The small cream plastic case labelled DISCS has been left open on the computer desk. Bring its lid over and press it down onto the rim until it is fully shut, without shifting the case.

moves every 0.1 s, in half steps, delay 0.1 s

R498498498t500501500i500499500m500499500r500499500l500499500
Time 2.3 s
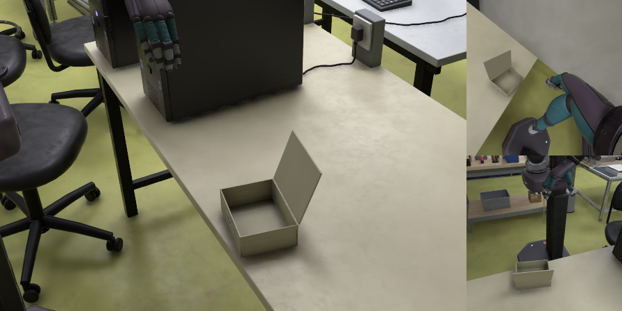C535 R460628519500600500543500410096t515488623i521606624m504606625r487607622l472604602e386532494

R509504495500494500500t500512501i500488501m500488500r500488500l500491505
R525512491502486498500t500512501i500486501l500492504
R546522486504474499500t500514501i500487500m500488500r500489500
R563532480504464497500t500513500i500488500m500488500r500488500l501489503
R576536476506456497500t500513500i500488500m500488500r500488500l500487502
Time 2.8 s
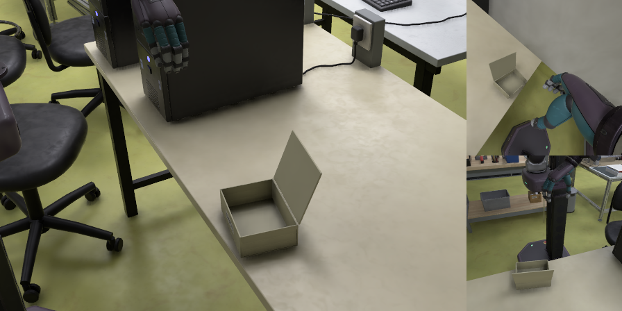C535 R465630518500600501551501414073t515503625i521589625m504592625r488593622l473593608e387533494

R582540474506454497500t500512500i500488500m500488500r500489500l500488501
R584540475506452497500t500511500i500490500m500488500r500488500l500493499
R584542475506452497500t500508500i500495500m500495500r500495500l500499499
R584542475507452495500t500502500i500497500m500495500r500495500l500497500
R584542475507452495500t500498500i500499500m500499500r500497500l500496500
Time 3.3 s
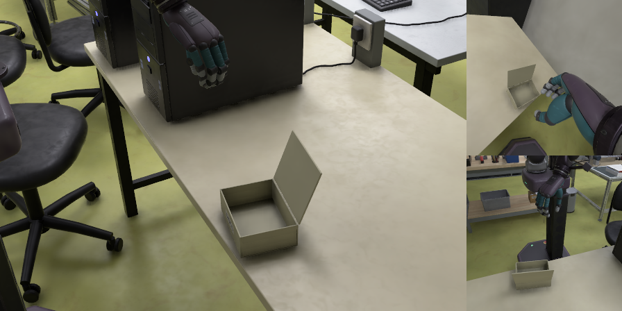C535 R482639513500600505576503435040t515520625i521574625m504576625r488577622l473579609e395536490

R584542475507452495500t500506499i500495499m500497499
R582542474507452495500t500501500i500499500m500499500
R582544474507454495500t500508499i500497500m500497500
R582546476507454495500t500499500i500502500m500499500
R582546476506452497500i500501500
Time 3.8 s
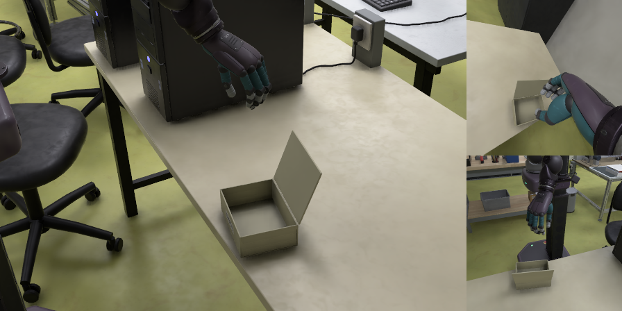C535 R500648509500600510593504464033t515524624i521571625m504572625r488574622l473575609e406542483

R582548476508452497500
R582548476508452497500
R582550476509452495500
R580554478507452495500
R576556478507454495500
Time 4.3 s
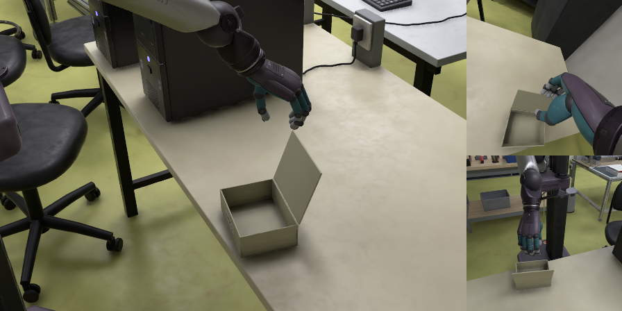C535 R516659504497599514600503498036t515521624i521572625m504572625r488574622l473575609e420558465

R565554480507458495500
R551548482507466495500
R532534488506476497500
hold
hold
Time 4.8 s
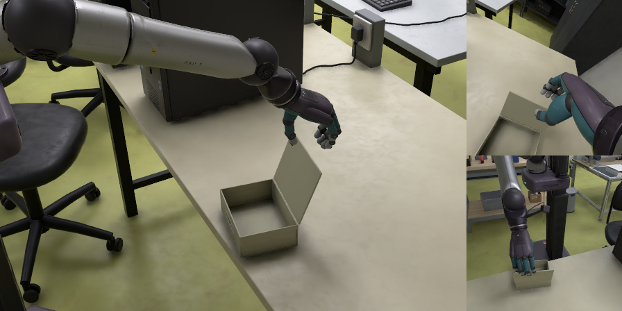C535 R528669501495598517597501524036t515521624i521572625m504572625r488574622l473575609e429582449

hold
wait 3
R496498501
R494496503
hold
hold
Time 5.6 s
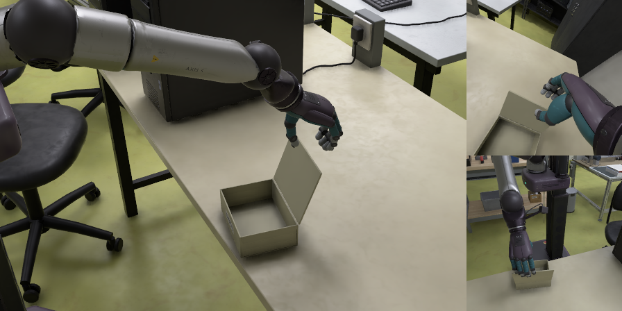C535 R528669501495598517597500525036t515521624i521572625m504572625r488574622l473575609e430585448

hold
R496502501m500499500r500498500
R494522503t500504500i500496500m500496500r500495500l500496500
R487542504r500495500
R476550501t500504500i500496500m500496500r500495500l500496500
R464540497500500498500t500503500i500496500m500496500r500496500l500495500
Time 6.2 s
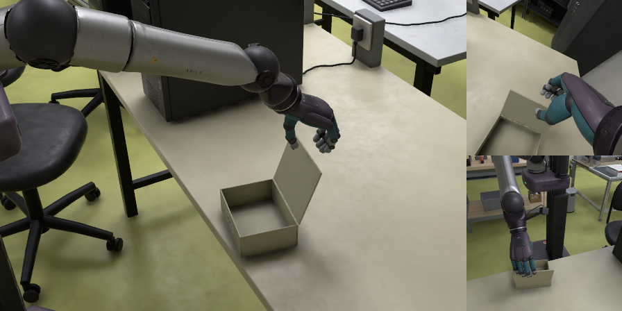C535 R527672501495598517597500525030t515524624i521569625m504569625r488569622l473572609e430585448

R445522489501496490500t500503500i500496500m500496500e481474473
R429508485503490480500t500501500i500499500m500500501e470454464
R416506483506484472500t500506499i500497500m500499500
R412510482506482469500t501515496i500492498m500496499
R409522484507480465500t500501501i500499500m500499500
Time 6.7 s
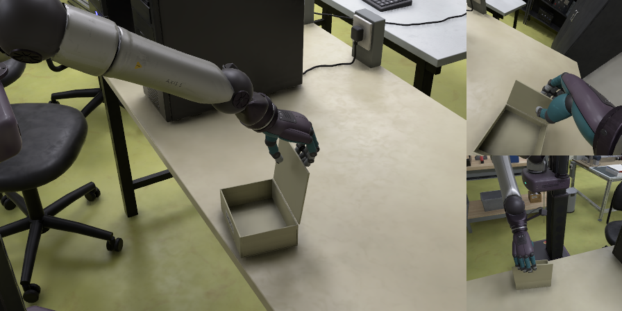C535 R517677499503598518595491529022t515528624i521565625m504566626r488565622l473567609e426579443

R413530485507478463500t500502500i500498500m500498500
R417540485509478463500t499493502i500504501m500501500
R423546484509478461500m500501500
R430556483509478461500
R437562486507478459500
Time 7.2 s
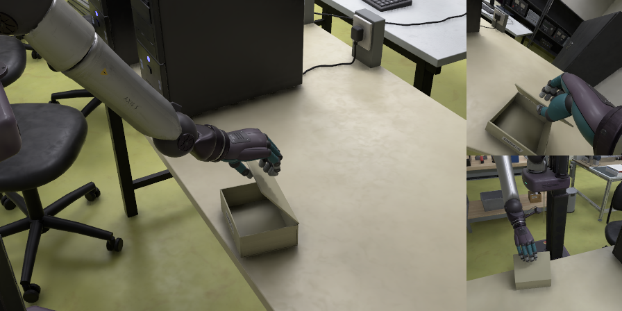C535 R501684496525593525585466541018t515531624i521564625m504564625r488565622l473567609e423572445

R443564489507478463500
R449562491506482469500
R455552490505488478500
R461542493504492486500
R469532494
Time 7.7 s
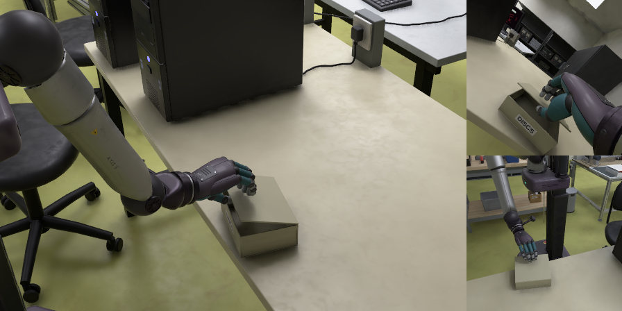C535 R491696494543584534567445550020t515529624i521565625m504565625r488565622l473567609e426587437

R476526497
R486520498
R490520499
R492518499
R494518499
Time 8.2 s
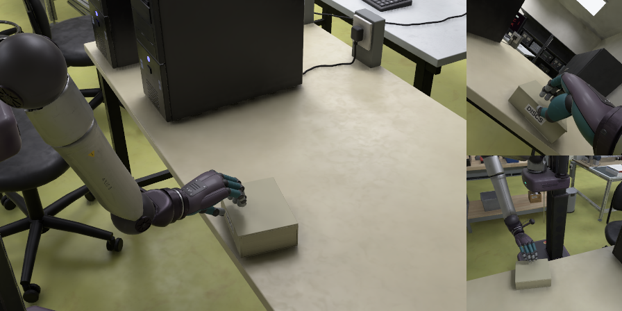C535 R487702493545582535565443551020t515529624i521565625m504565625r488565622l473567609e426593434

R494514499
R494512501
R496508501
hold
hold
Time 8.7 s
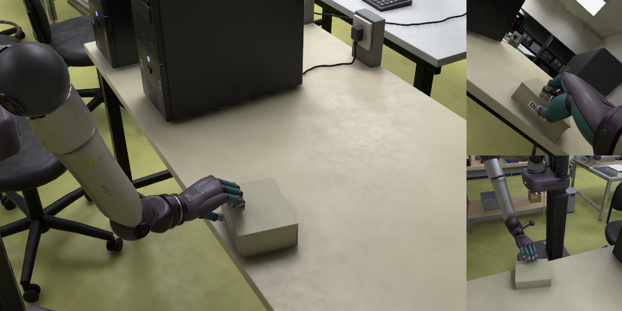C535 R486704493545582536565443550021t515529624i521565625m504566625r488565622l473567609e427596434

hold
R492488499t500488500i500512500m500509501r500510500l500512500
R488466498t500476500i500522500m500527500r500524500l499523499
R480428497t500466500i500533500m500537499r500527501l499526497
R472394494t501470498i500527499m500526500r500524500l500521494
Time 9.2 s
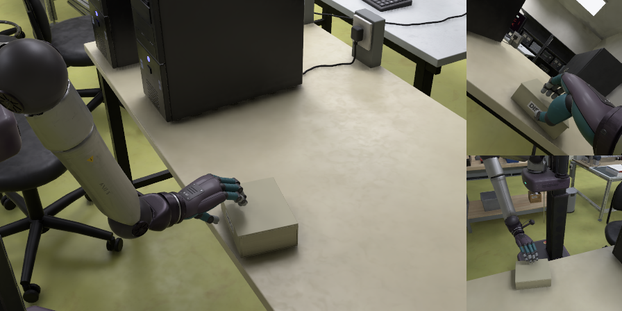C535 R485702492545582535565443551055t515513625i521581626m504584626r487582622l472585609e426595434

R469374492m500516500r500516499l501512495
R469370494t500492498i500506499m500506500r500511499l501508496
R472390496i500504499r500507499l500503499
R478416497t500499500l500502499
R486450498l500502499
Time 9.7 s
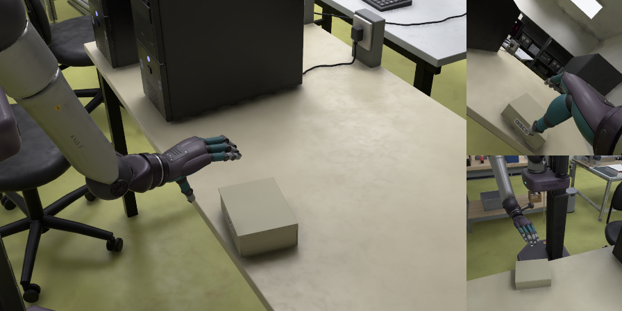C535 R479678491545582535565443551096t515487623i521605624m504606625r487606622l472603603e417572433

R492474499r500501500
hold
hold
hold
hold
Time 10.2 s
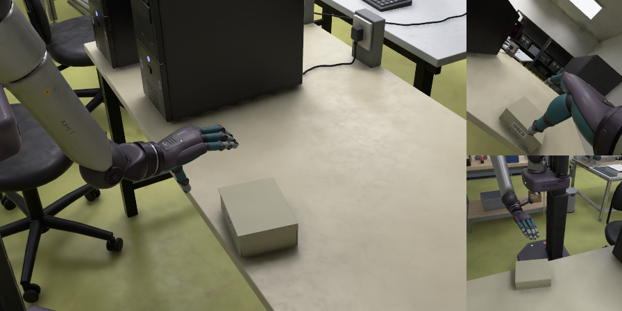C535 R478674491545582535565443551096t515488623i521606624m504607625r487607622l472605602e414566434

hold
hold
hold
hold
hold
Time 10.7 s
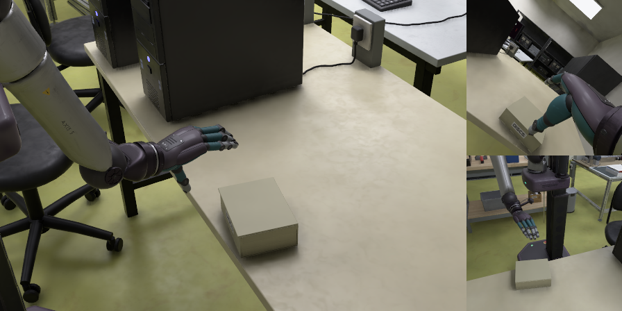C535 R478674491545582535565443551096t515488623i521606624m504607625r487607622l472605602e414566434

done
